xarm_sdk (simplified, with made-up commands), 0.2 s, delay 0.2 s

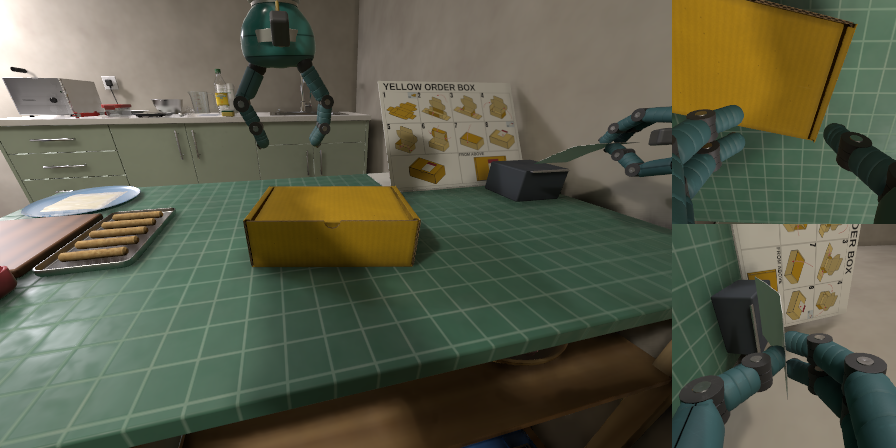R 617 -447 156, 98 1 -20, 20 4 98, 0, tips 0 -6 145, 12 7 147, -12 7 146. L 588 69 171, 6 -3 -100, -16 99 -4, 59, tips 0 39 145, 12 -38 146, -12 -38 147. Base. Head 0 26. Camera 195 0 218, 90 0 -43, 0 -100 0
right.set_servo_cartesian([616.7, -447.1, 155.9, 101.6, 2.0, 90.9])
right.set_gripper_position(0)
right.move_thumb(0.0, -5.8, 144.8)
right.move_index(11.5, 6.6, 146.6)
right.move_middle(-11.5, 7.0, 146.1)
left.set_servo_cartesian([587.9, 68.6, 171.0, -177.9, 3.4, -170.4])
left.set_gripper_position(398)
left.move_thumb(0.0, 38.6, 145.3)
left.move_index(11.5, -37.6, 146.2)
left.move_middle(-11.5, -37.5, 146.6)
base.move(0.0, 0.0, 0.0)
head.move(0.0, 25.7)

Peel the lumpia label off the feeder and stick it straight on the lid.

right.set_servo_cartesian([594.8, -334.4, 151.9, 101.5, 2.0, 88.9])
right.move_thumb(0.0, 5.2, 139.2)
right.move_index(11.5, -2.7, 142.4)
right.move_middle(-11.5, -1.5, 142.4)
left.set_servo_cartesian([604.7, 47.4, 178.0, -181.8, 4.9, -197.6])
left.set_gripper_position(402)
left.move_thumb(0.0, 38.9, 145.4)
left.move_index(11.5, -37.9, 146.2)
left.move_middle(-11.5, -37.7, 146.6)
base.move(0.1, 0.0, 0.0)
head.move(0.1, 25.7)
